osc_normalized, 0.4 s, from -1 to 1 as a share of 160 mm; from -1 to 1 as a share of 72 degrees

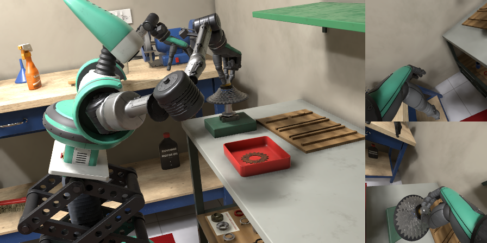R 508 -106 997, 0 0 -100, 73 68 0, 17, tips 12 32 124, 24 63 125, 6 65 126, -10 40 62, -21 39 56. L 453 298 985, 0 -1 -100, -100 0 0, 96, tips 15 12 123, 21 -106 124, 4 -106 125, -13 -107 122, -28 -104 102. Base. Camera 108 -1364 1315, 18 93 -32, 97 -22 -12

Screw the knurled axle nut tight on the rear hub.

[-0.001, 0.012, 0.001, -0.003, 0.003, -0.658, 1.00, 0.020, 0.000, -0.005, 0.000, 0.000, 0.000, 0.000, -0.006, -0.011, 0.001, 0.005, -0.019, -0.005, 0.006, -0.016, 0.000, 0.000, 0.000, 0.000, 0.000, 0.000, -1.00, 0.000, 0.000, 0.000, 0.000, 0.000, 0.000, 0.000, 0.000, 0.000, 0.000, 0.000, 0.000, 0.000, 0.000, 0.000, 0.000, 0.001, 0.001]
